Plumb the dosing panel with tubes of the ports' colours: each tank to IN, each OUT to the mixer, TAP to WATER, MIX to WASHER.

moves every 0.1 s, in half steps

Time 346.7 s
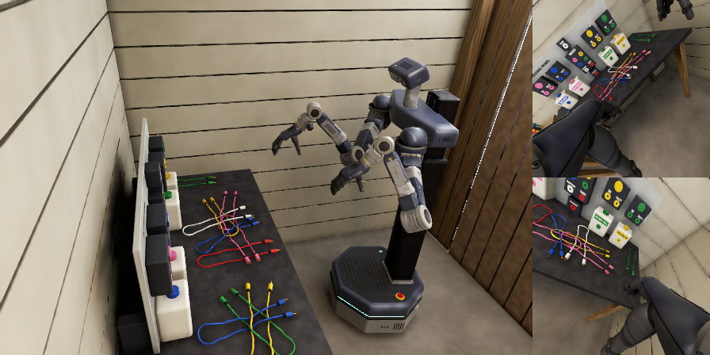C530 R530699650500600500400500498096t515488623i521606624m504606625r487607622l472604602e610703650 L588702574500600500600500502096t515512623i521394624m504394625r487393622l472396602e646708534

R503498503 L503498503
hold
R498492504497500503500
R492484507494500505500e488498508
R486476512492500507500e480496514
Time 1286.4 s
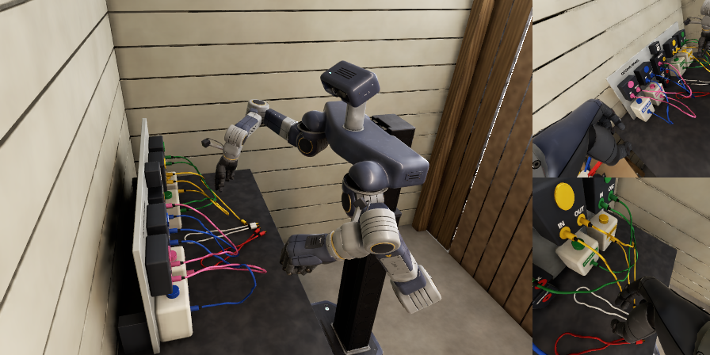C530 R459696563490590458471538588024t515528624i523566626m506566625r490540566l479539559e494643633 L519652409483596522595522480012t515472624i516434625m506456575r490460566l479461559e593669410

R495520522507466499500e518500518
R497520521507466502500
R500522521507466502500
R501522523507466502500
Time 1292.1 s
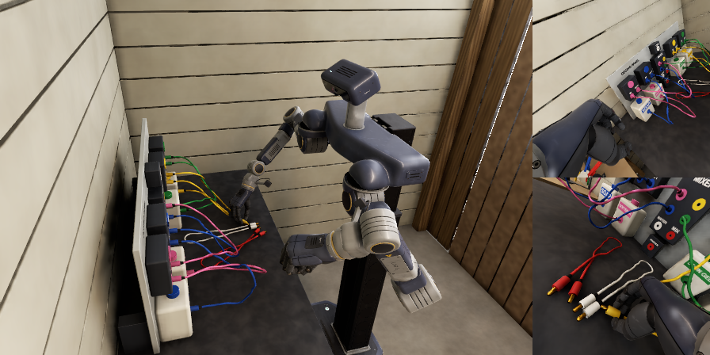C530 R480749583507599486427496432012t515531625i524559625m506556625r490540566l479539559e539660657 L519652409483596522595522480012t515472624i516434625m506456575r490460566l479461559e593669411

Rt502516496i499491498m500496498r500500498l500501498
Rt502524493i498488497m499493496r500500497l501500497
R503498503t502524492i498487496m499491496l501501497
R503494503m499491495r500500497l501501497
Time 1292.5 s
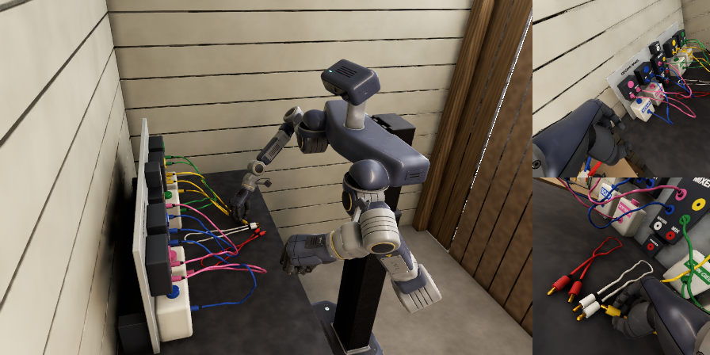C530 R480749583507599486427496432009t515534624i524558626m506556625r490540564l479539557e539660657 L519652409483596522595522480012t515472624i516434625m506456575r490460566l479461559e593669411

R501486502i497486495m500490495r500500497
R501472502t503523491l500500498
R503460500r500500497l500500498
R503452500
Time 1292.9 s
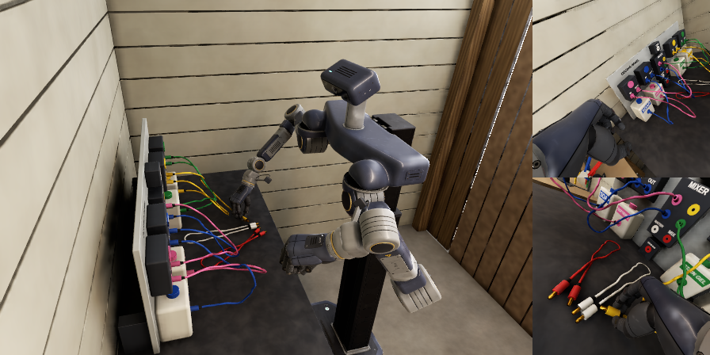C530 R480745583507599486427496432008t514534624i524557626m507556625r490540561l479540554e541656658 L519652409483596522595522480012t515472624i516434625m506456575r490460566l479461559e593669411

R503454500r500500497l500501498
R503464500
R500478500
Rr499501498l500501499e497492500
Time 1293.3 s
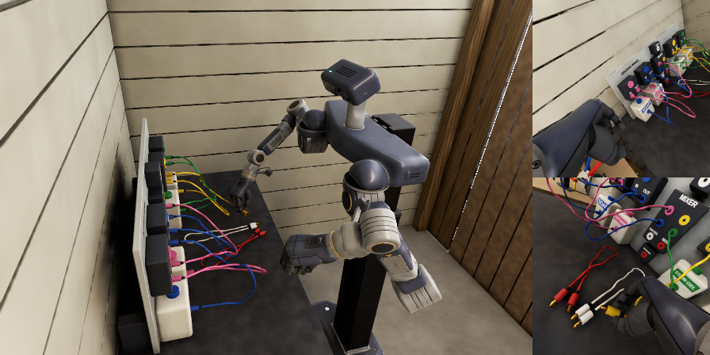C530 R480736583507599486427496432008t514534624i524558626m507556625r491540558l479541552e543651658 L519652409483596522595522480012t515472624i516434625m506456575r490460566l479461559e593669411

hold
hold
Rr500502499
hold
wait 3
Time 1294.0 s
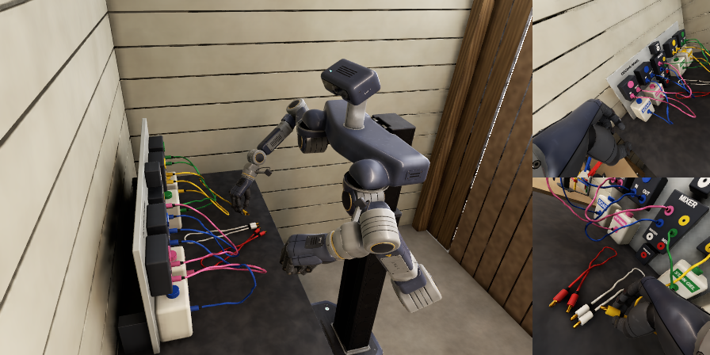C530 R480736583507599486427496432008t514534624i524558626m507556625r490543556l478542551e542651658 L519652409483596522595522480012t515472624i516434625m506456575r490460566l479461559e593669411

R493490495500504500500
R484480490500508500500
R474470482502514496500
R469462474502522493500
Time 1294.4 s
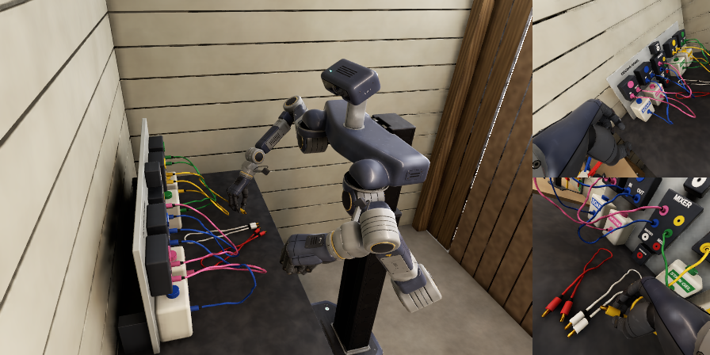C530 R477733581507599486424496435008t514534624i524558626m507556625r490543556l478542551e536646657 L519652409483596522595522480012t515472624i516434625m506456575r490460566l479461559e593669411

R470460468502530493500e454480487
R473462462502536493500e468522493
R475462461502538493500 L504498502
R473462460502538493500
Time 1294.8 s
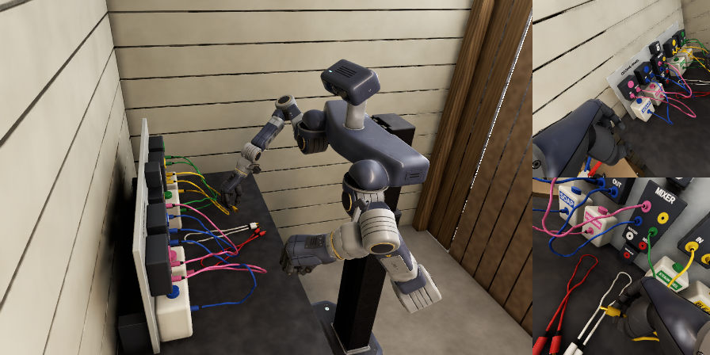C530 R470724572510599486410503457008t514534624i524558626m507556625r490543556l478542551e527646655 L519652409483596522595522480012t515472624i516434625m506456575r490460566l479461559e593669411

R474464457501538492500
R475466456499538490500
R478466456498538491500e428500462
R478466456499536493500e427488457
